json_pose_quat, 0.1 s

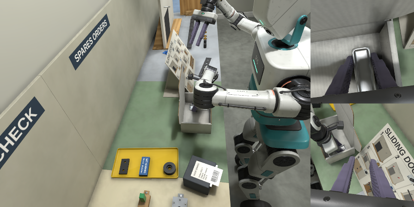R 418 -265 323, 35 52 -78, 83 -56 0, 34. L 414 -64 19, 31 0 -95, 0 -100 0, 41. Base. Camera 372 793 891, 22 -69 -69, -97 -18 -14
{"right": {"position": [0.418, -0.265, 0.323], "rotation": [0.154, -0.832, -0.446, -0.291], "gripper": 0.034}, "left": {"position": [0.414, -0.064, 0.019], "rotation": [0.000, -0.988, 0.002, -0.156], "gripper": 0.041}, "base": [0.000, 0.000, 0.000]}

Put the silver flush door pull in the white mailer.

{"right": {"position": [0.417, -0.265, 0.323]}, "left": {"position": [0.414, -0.064, 0.020], "gripper": 0.056}}
